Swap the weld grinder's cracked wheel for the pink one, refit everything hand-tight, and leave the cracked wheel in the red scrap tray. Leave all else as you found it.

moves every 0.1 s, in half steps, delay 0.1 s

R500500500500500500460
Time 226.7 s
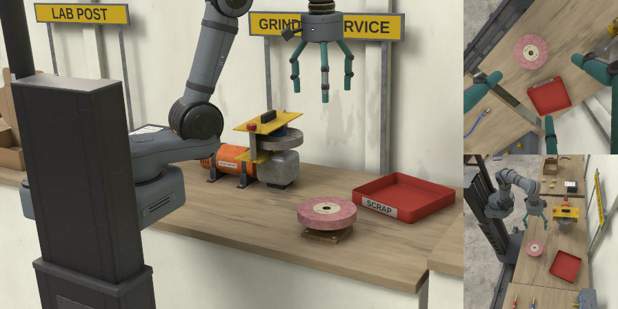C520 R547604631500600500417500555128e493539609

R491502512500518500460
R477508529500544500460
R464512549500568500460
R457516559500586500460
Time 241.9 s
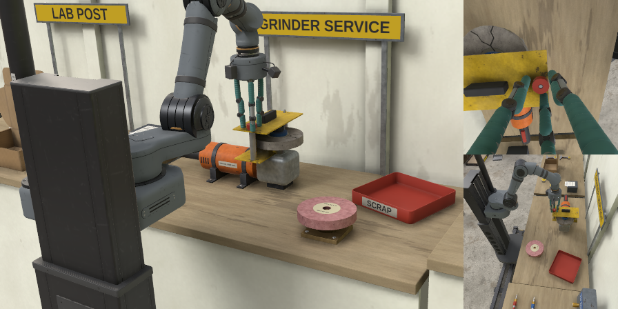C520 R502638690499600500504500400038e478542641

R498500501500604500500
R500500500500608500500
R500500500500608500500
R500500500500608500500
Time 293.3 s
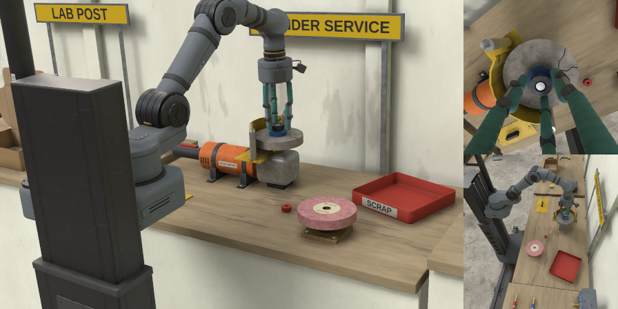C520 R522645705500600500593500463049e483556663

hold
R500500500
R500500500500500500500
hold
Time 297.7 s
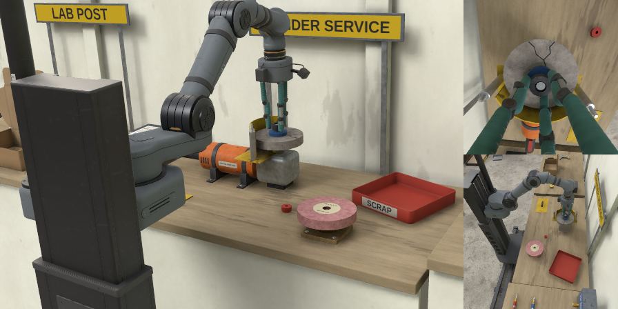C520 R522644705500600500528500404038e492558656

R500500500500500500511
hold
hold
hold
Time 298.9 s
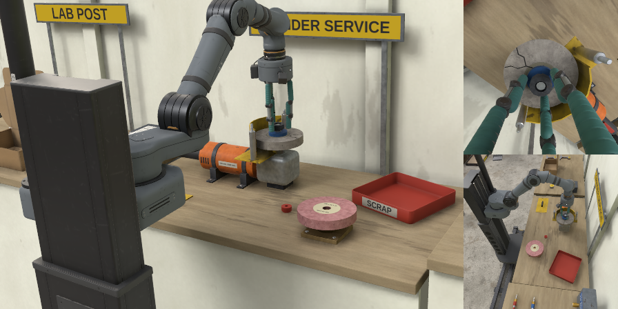C520 R522644705500600500439500421049e491557657

R500500500500610500500
R500500500500610500500
R500500500500610500500
R500500500500610500500
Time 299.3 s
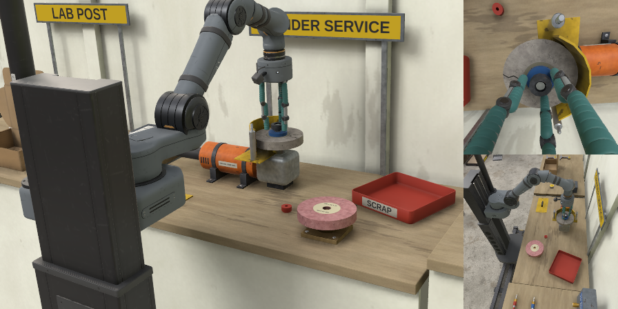C520 R522644706500600500400500502049e490556658

R500500500501610502500
R500500500501610502500
R502500499500608500500
R500500500500610500500e497498502
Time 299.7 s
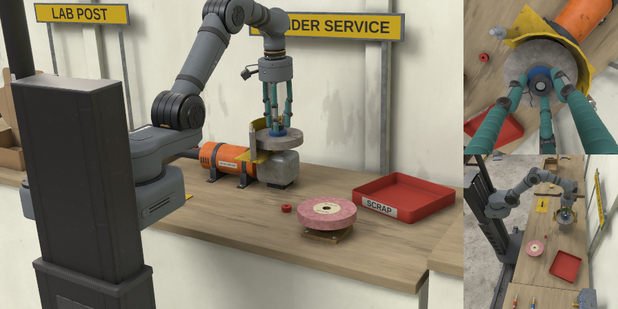C520 R522644706499600500433500574049e489555659

R500500500500612500500
R500500500500610500500
R500500500500610500500
R498500501500610500500
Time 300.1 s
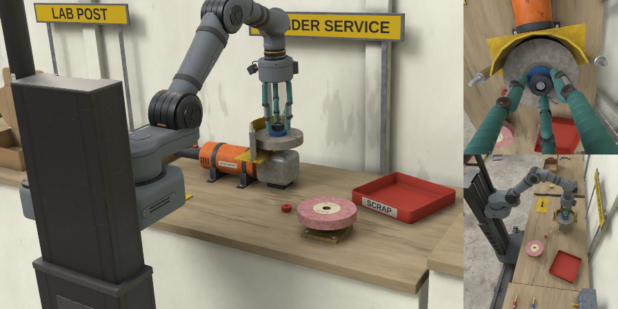C520 R522644705500600500509500600049e487555660

R500500500500610500500
R500500500500610500500
R500500500500610500500
R500500500500610500500
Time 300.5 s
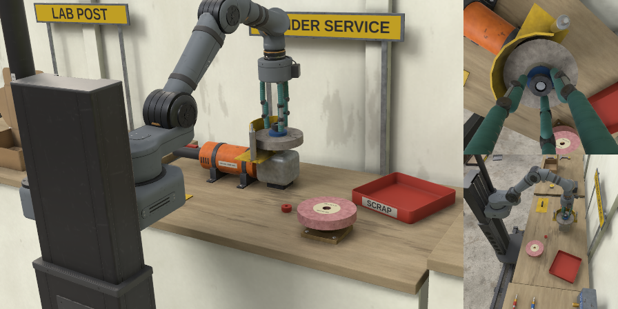C520 R522644706500600500579500561049e486555661

R500500500500610500500
R500500500500610500500
R500500500500610500500
R500500500500610500500
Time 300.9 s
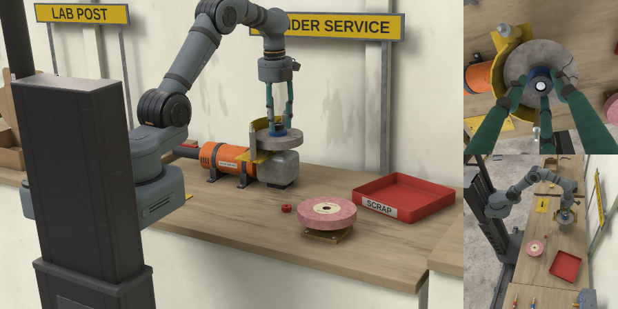C520 R522644705500600500599500484049e484556662

R500500500500602500500
R500500500500564500500
R500500500500524500500
hold
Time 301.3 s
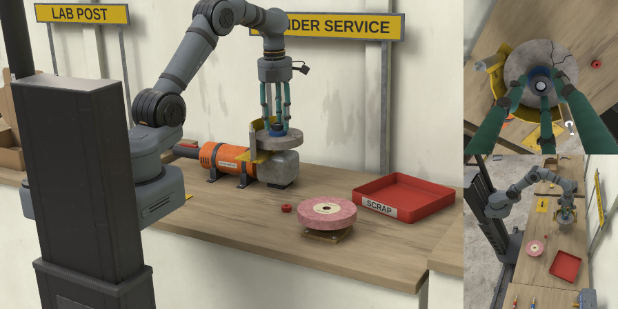C520 R522644706500600500573500431049e482557663

hold
R500500500498500501484
hold
hold
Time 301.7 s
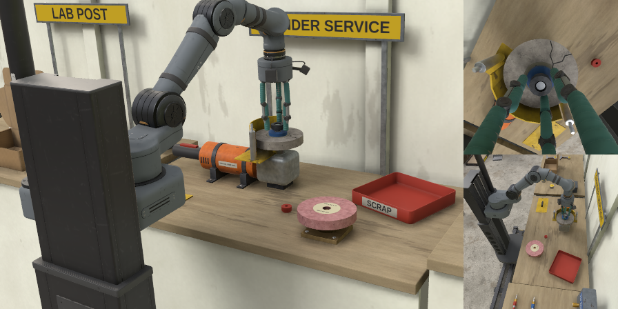C520 R522644705500600500572500431049e482557664

hold
hold
hold
R500500500502492499494
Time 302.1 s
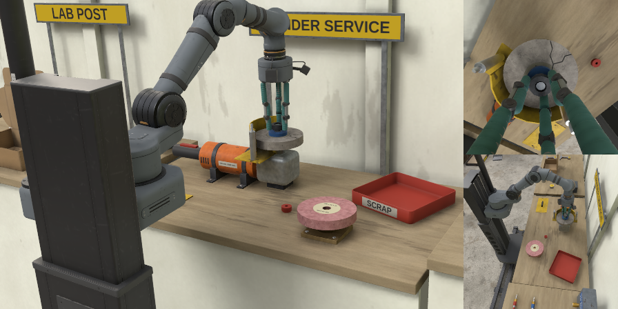C520 R522644705500600500572500431038e483557664

R500500500502454499500
R500500500500412500500
R500500500500392500500
R500500500500390500500
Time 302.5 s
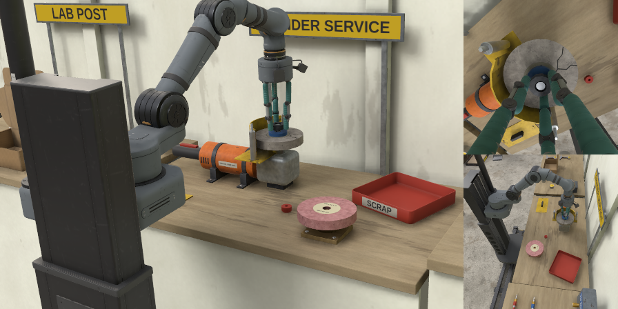C520 R522644705500600500595500468038e483557663

R500500500500390500500
R500500500502390499500
R500500500500390500500
R500500500500390500500
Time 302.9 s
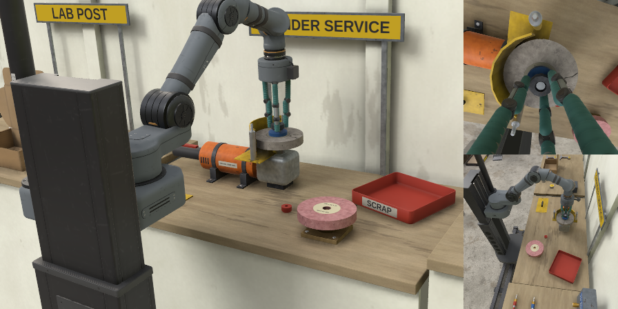C520 R522644705500600500588500547038e485556662

R500500500502390499500
R500500500500390500500
R500500500500390500500
R500500500500390500500
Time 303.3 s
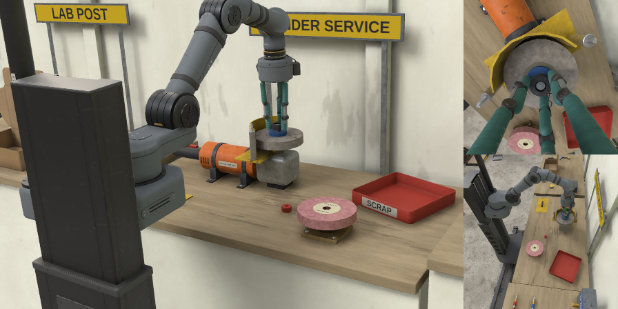C520 R522644705500600500526500597038e487555661

R500500500500390500500
R500500500502388499500
R500500500502390499500
R500500500500390500500
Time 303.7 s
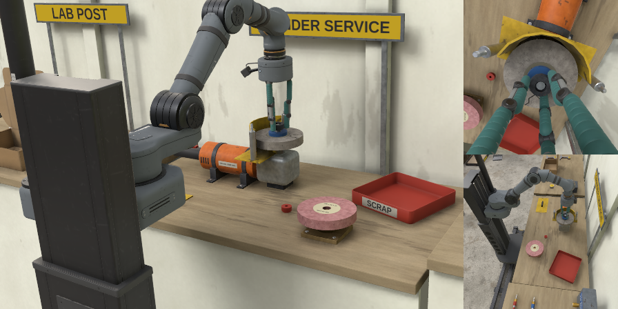C520 R522644705500600500446500584038e488555659

R500500500499390498500
R500500500500390500500
R500500500500390500500
R500500500500390500500
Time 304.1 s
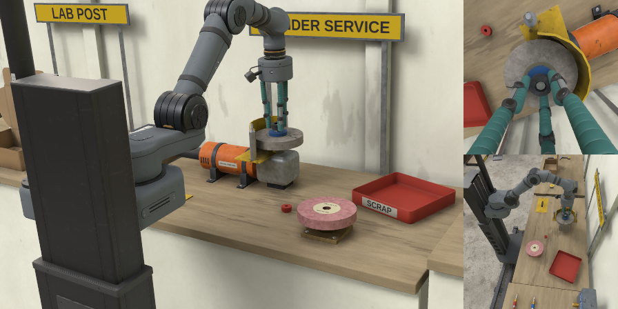C520 R522644705500600500402500518038e490556658

R500500500500390500500
R500500500502390499500
R500500500502390499500
R500500500500390500500
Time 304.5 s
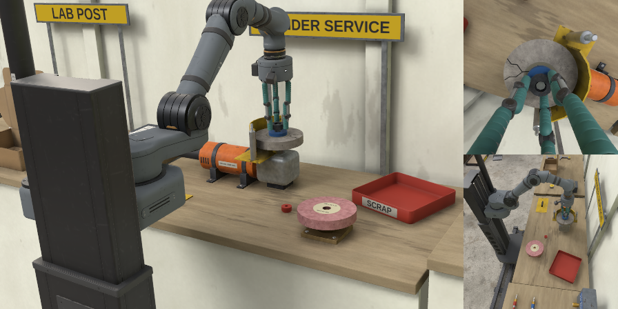C520 R522644705500600500420500440038e491556657

R500500500500390500500
R500500500500388500500
R500500500500390500500
R500500500502398499500
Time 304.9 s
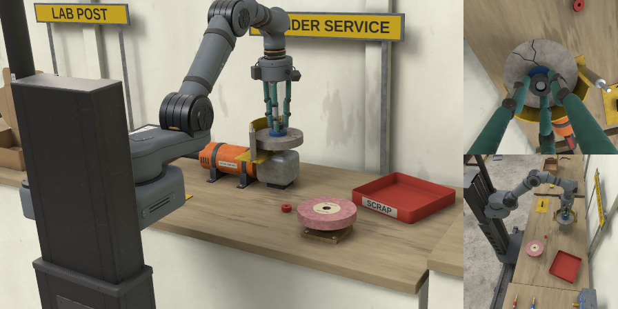C520 R522644705499600500489500401038e492557657

R500500500502436499500
R500500500500476500500
hold
hold
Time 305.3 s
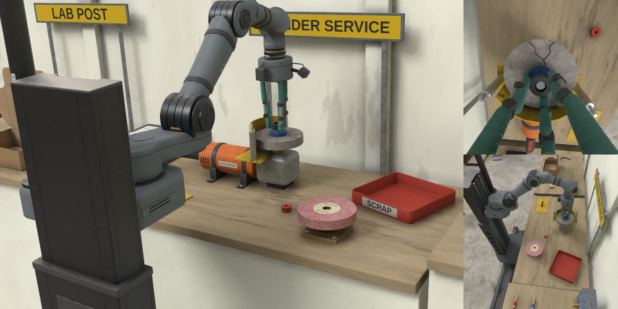C520 R522644705499600500528500404038e492557656

R500500500500500500511
hold
hold
hold
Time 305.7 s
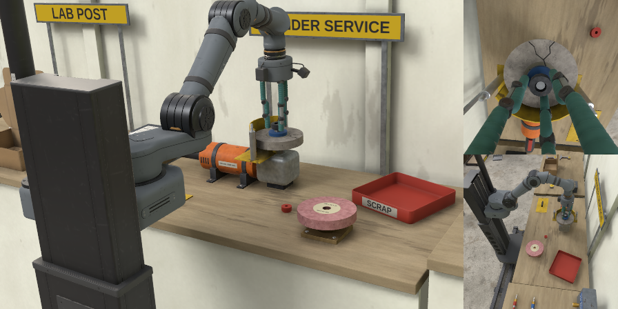C520 R522644705500600500528500404047e492557656

R500500500500508500500
R500500500500542500500
R500500500500578500500
R500500500500596500500
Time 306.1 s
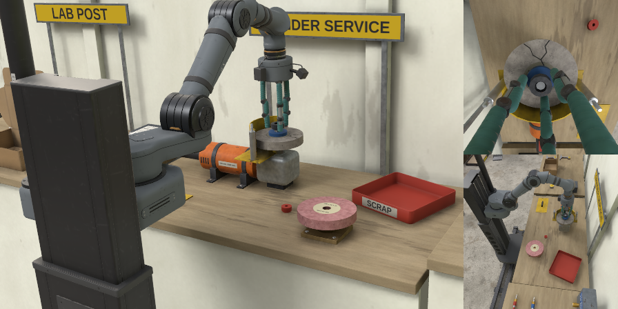C520 R522644705500600500508500400049e492557656

R500500500500600500500
R498500501500600500500
R500500500500600500500
R500500500500600500500
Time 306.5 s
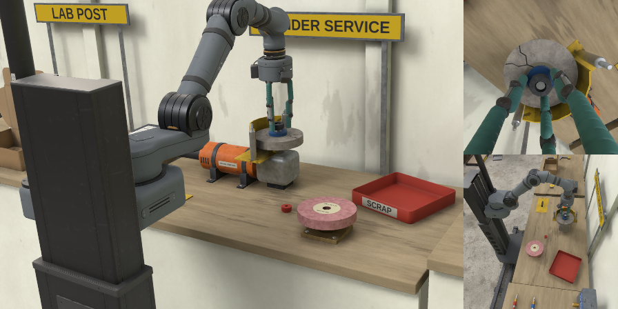C520 R522644706500600500438500421049e491556657

R502500499500602500500
R500500500500600500500
R500500500500600500500e500500500
R500500500500598500500
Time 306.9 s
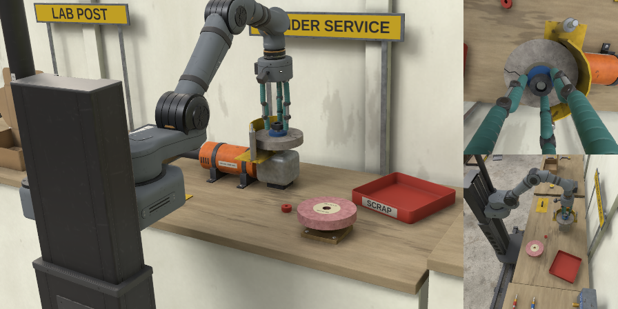C520 R522644706500600500401500485049e490556658

R502500499500600500500
R498500501501600502500
R498500501501592502500
R500500500500558500500
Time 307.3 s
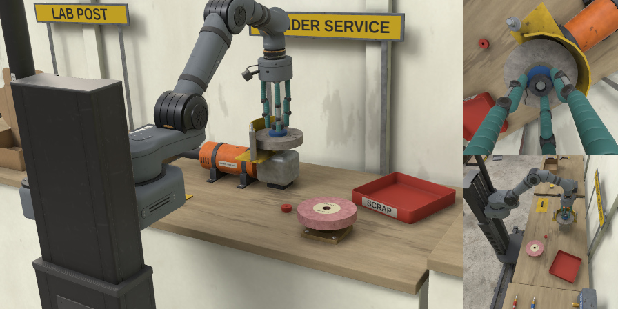C520 R522644706500600500412500548049e489556658

hold
hold
R500500500500500500500
hold
hold
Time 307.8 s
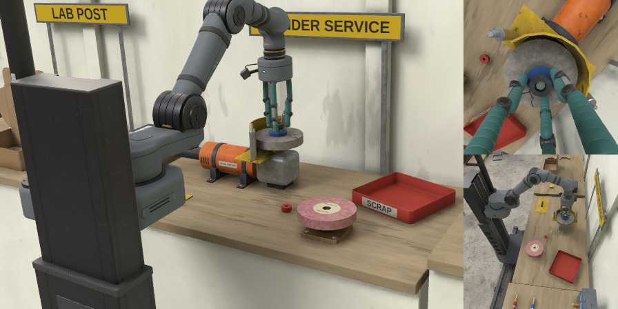C520 R522644706500600500428500569049e489555659

R500500500500500500484
hold
hold
hold
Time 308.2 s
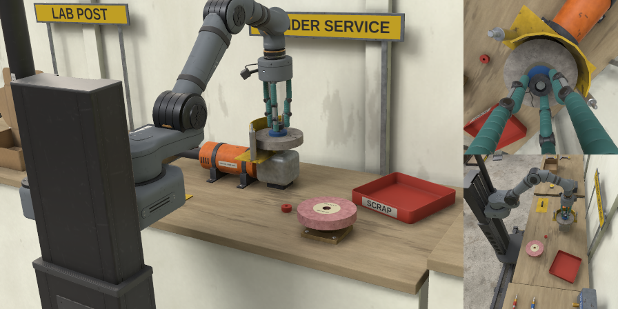C520 R522644705500600500428500569039e489555659

hold
hold
R500500500500492500494
R500500500500458500500
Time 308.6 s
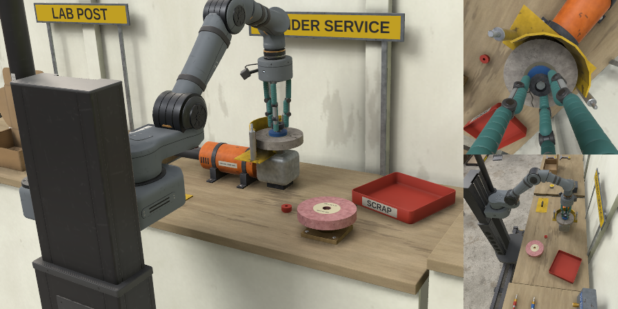C520 R522644705500600500428500569038e489555659

R500498500500422500500
R500498500500404500500
R500498500500400500500
R500498500500400500500
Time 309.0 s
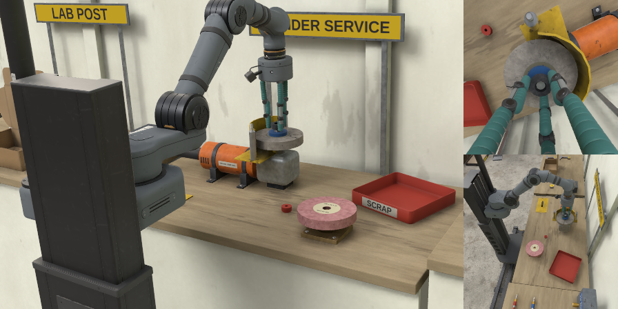C520 R522644705500600500402500519037e490556658

R500498500500398500500
R500498500502398499500
R500498500502400499500
R500498500500400500500
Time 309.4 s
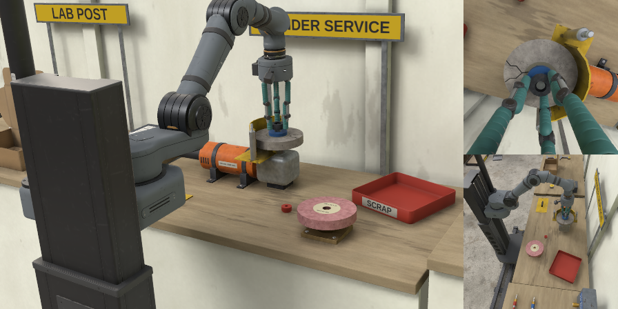C520 R522644705500600500411500454037e491556657

R500498500499400498500
R500498500502400499500
R500498500500400500500
R500498500499400498500
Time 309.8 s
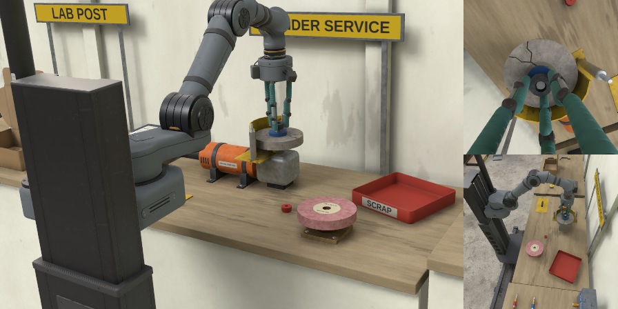C520 R522643705500600500465500406037e492557656

R500498500502406499500
R500496500502440499500
R500494500
R500496500
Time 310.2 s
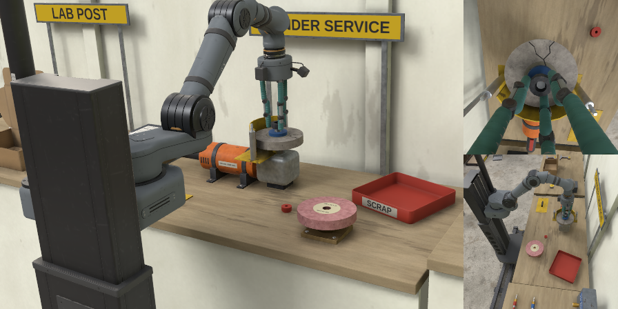C520 R522643705500600500528500404037e492557656

hold
hold
R500484500
R500466500
R499452498498508501500
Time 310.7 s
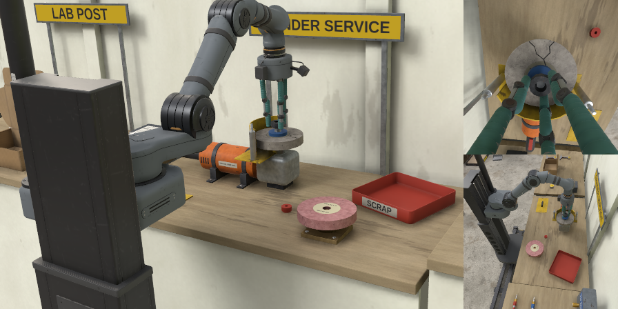C520 R522641706500600500528500404037e492557656

R493448498498518501500
R469460495500526500500
R443474490500532500500
R419484485500536500500
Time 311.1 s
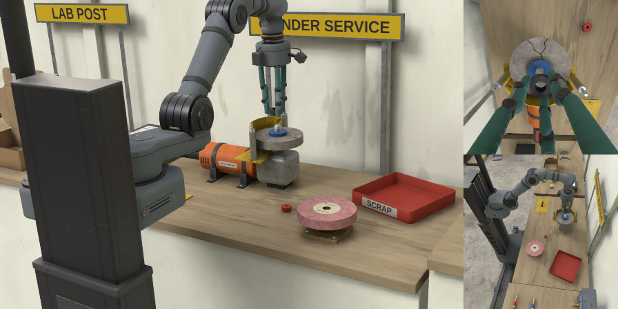C520 R520632705500600500516500401037e489554654

R408494483498536501500
R408500483498536501500
R409502485498538501500
R414504484500536503500
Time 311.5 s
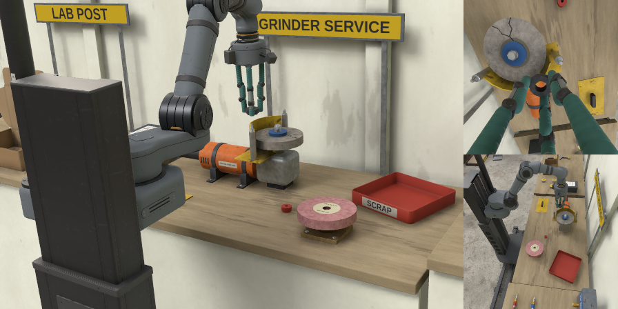C520 R501630702501600500490500401037e478545648

R417508484500536503500
R425516486500538503500
R435524488498536501500
R445536489498536501500
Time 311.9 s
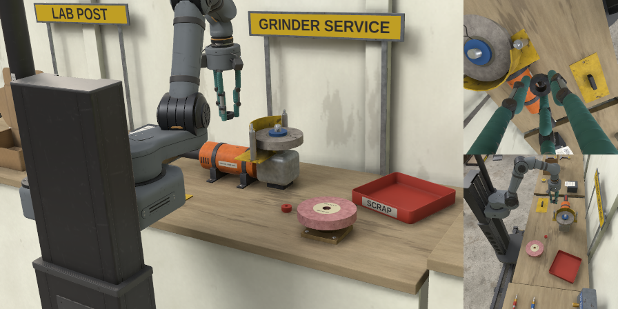C520 R484632699500600500463500407037e469541644

R453544490500538500500
R462554493501538502500
R470560497501536502500
R480572497500536500500
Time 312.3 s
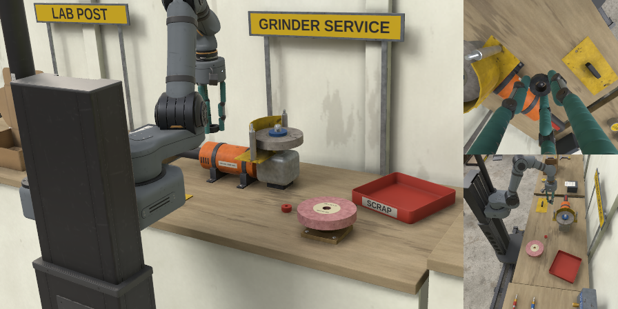C520 R473641697500600500439500421037e465540645

R489580498500536500500
R494586499500536500500e509530543
R500588500501536502500e514536547
R502588499501538502500
